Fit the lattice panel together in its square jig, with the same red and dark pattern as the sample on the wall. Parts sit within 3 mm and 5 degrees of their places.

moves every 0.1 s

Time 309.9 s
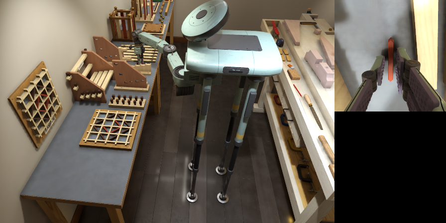C543 R438773706500600500529500596017e500715640

hold
hold
R500499500500500501483
hold
hold
hold
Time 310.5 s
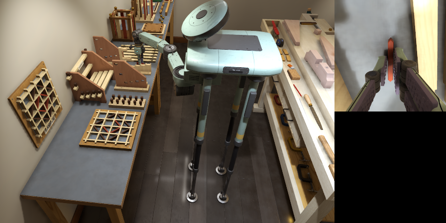C543 R438773707499600500529500596008e500715641

hold
hold
R500498500
R500484500
R500468498
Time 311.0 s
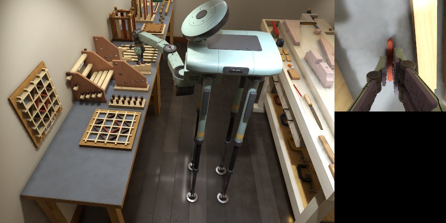C543 R438771706500600500529500596007e500714640

R502455485500498500500
R505453469500496499500
R507456456500494499500
R507462449499493500500
R507467445498493500500
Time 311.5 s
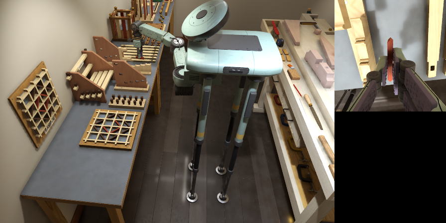C543 R440750693500600502523498597007e515702641

R508466444498493500500
R508466445499493499500
R507466445499492499500
R507467444498492500500
R507467443498492500500
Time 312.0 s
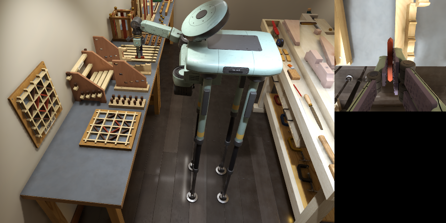C543 R444731662499600501509499600007e529692638

R506469443499492500500
R503472441499492499500
R500479440499492499500
R496484437499491499500e492496499
R492491436499490500500e485501502
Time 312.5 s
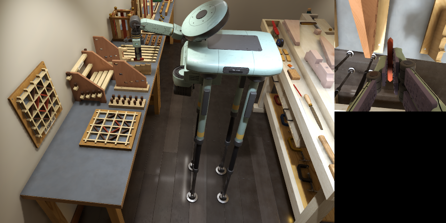C543 R445718632500600501495499600007e531685634

R488498435498490500500
R486505437498490500500e473501502
R483511438499490500500e467503502
R479518440499490500500
R477523442499490500500
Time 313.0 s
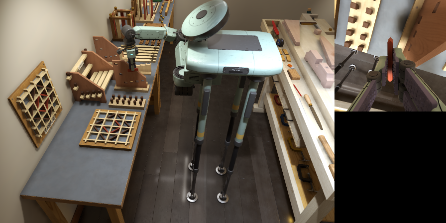C543 R437722600500600501477499597007e517685635

R476526445499491500500
R475528447499491500500
R474529447499490500500
R474529448500490501500
R475528448500491501500e447511485
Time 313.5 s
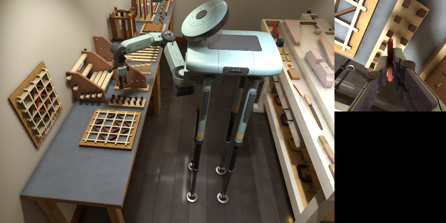C543 R424736573501600501461500592007e493685630

R474529447499491501500e443523484
R474529447499491501500e445523480
R474529447499491501500e448517473
R474528447500491501500
R475528448499491501500
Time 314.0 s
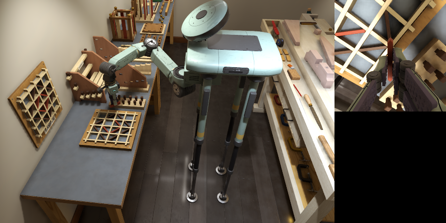C543 R411750546501600501447500585007e465694618

R476528451499491501500
R479525459499493501500
R486521472500495501500
R492517484
R496509494
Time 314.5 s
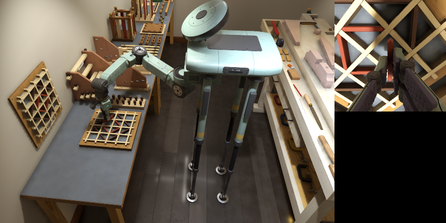C543 R403761528500600501438499578007e450699605

R499503498499499500500
hold
hold
R500501500
R500503500
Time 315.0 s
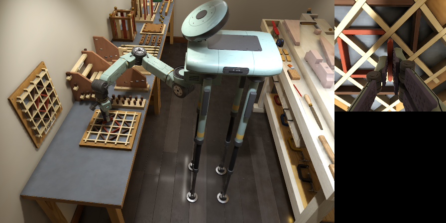C543 R402763528500600500437500578007e450700605

R500505500499501499500
R501506500
R501506501499500499500
R500506500
R499505500
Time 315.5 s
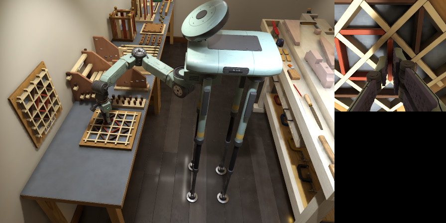C543 R403766528501600499438502578007e450702605

R500506500
R500506500
hold
R500502500
hold
hold
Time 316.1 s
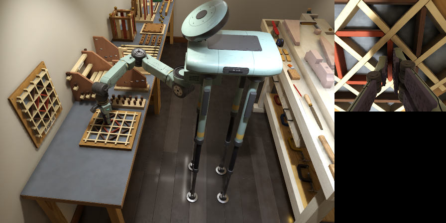C543 R403768528501600499438502578007e449703605

hold
R500500500500500500517
hold
hold
hold
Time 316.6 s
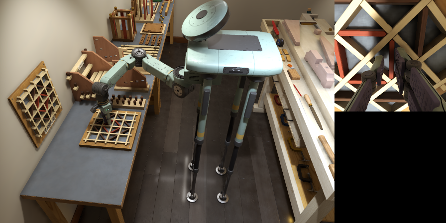C543 R403768527501600498437502578022e449703605

hold
hold
hold
R498494503
R496483505
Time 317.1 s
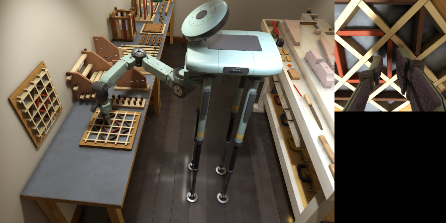C543 R402766528501600499438502578024e450702605

R490472513
R482468522
R478472527501500501500
R479476525
R485482519
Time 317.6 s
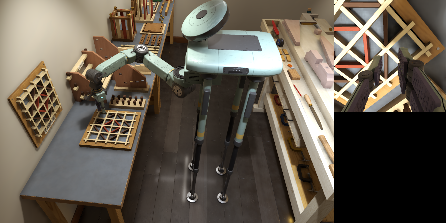C543 R394752539500600499437501578024e453697607

R490488513
R494494507
hold
hold
R500500500
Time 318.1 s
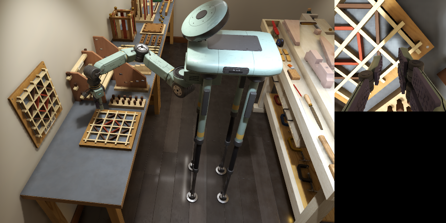C543 R392750541500600499437501578024e453696607

hold
hold
hold
hold
hold
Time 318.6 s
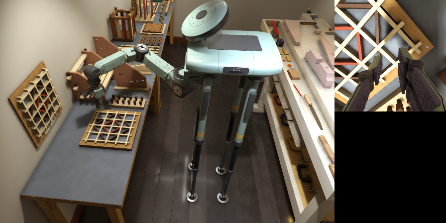C543 R391750541500600500437500578024e453696607

done
